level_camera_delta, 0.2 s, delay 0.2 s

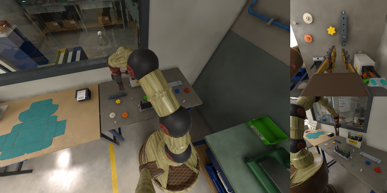R -217 712 558, 1 100 -1, -27 1 96, 20. Base. Camera 891, 0 84 54, 100 0 0

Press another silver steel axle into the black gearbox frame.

R449571517501500501500 B500500500
